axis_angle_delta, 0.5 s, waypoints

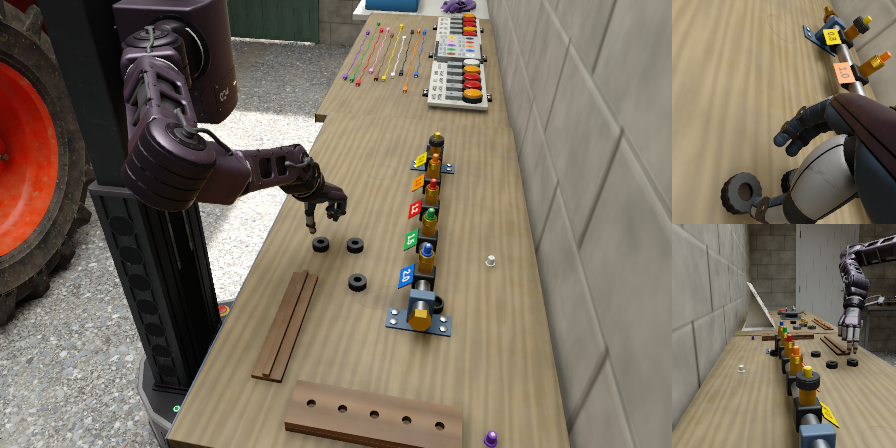R 332 -132 901, 0 0 -100, 53 85 0, 45, tips 13 10 104, 20 68 105, 5 68 105, -8 34 56, -18 32 50. Base. Camera 483 -923 1495, -13 79 -60, 99 16 0

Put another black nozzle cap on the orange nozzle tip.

position: 0.3 0.0 -0.1; rotation: -0.36 0.93 0.03 0.2; gripper: 4.5; thumb: 0.0 0.0 0.0; index: 0.0 0.0 0.0; middle: 0.0 0.0 0.0; ring: 0.0 0.0 -0.1; little: 0.0 0.0 0.0
base: -0.5 0.1 -1.5
